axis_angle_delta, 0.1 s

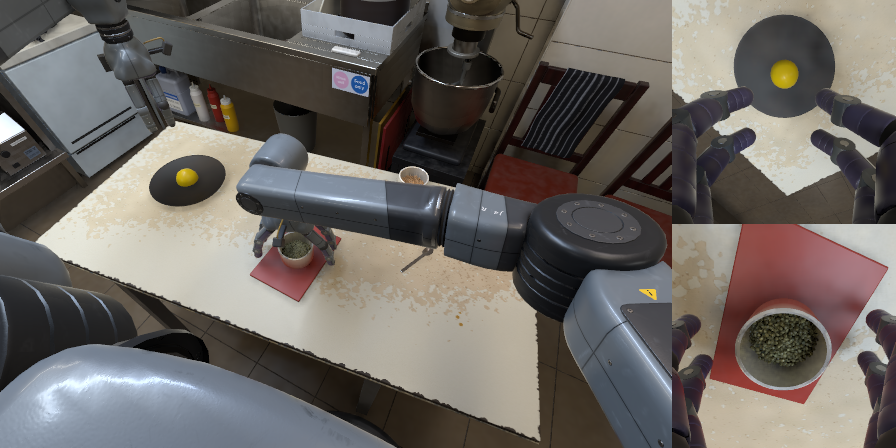R 455 316 41, 1 0 -100, -34 94 0, 151, tips 22 -87 176, 22 86 177, -22 86 176, -22 -86 176. L 540 751 220, 0 0 -100, -50 -87 0, 56, tips 22 38 176, 22 -38 176, -22 -38 176, -22 38 176. Camera 118 35 675, 55 28 -78, 46 -89 0

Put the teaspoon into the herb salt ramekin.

right position: 0.2 -0.2 2.6; rotation: -0.03 0.01 -1.00 1.0; gripper: 13.2; thumb: 0.0 1.2 0.0; index: 0.0 -1.0 0.0; middle: 0.0 -1.0 0.0; ring: 0.0 1.0 0.0
left position: 0.0 0.0 0.0; gripper: 5.6; thumb: 0.0 0.1 0.0; index: 0.0 0.0 0.0; middle: 0.0 0.0 0.0; ring: 0.0 0.0 0.0
